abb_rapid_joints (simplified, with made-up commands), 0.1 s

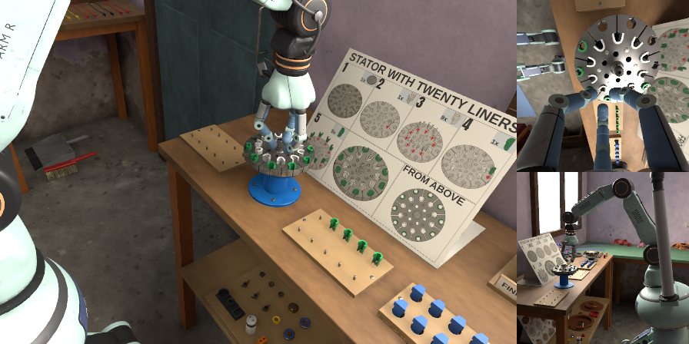R joints 4 14 100 1 56 29, 459 -28 157, 0 0 -100, 84 -55 0, 20, tips 0 -18 147, 17 10 147, -15 9 147. Torso joints 200. Base. Camera 16 -510 568, 50 62 -60, 81 -59 7
MoveAbsJ [3.7,14.0,99.6,1.1,55.9,28.9], v10, fine, tool0;
g_MoveTo 20.0;
Set_thumb [0.0,-17.8,146.9];
Set_index [16.8,9.5,147.0];
Set_middle [-14.7,8.5,146.5];
Set_torso [200.2];
Set_base [0.0,0.0,0.0];

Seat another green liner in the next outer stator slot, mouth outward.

MoveAbsJ [9.9,17.5,94.3,2.0,57.7,9.4], v400, fine, tool0;
g_MoveTo 19.3;
Set_thumb [0.0,-18.0,147.1];
Set_index [16.0,9.2,146.7];
Set_middle [-14.3,8.3,146.5];
Set_base [-0.1,0.2,0.0];
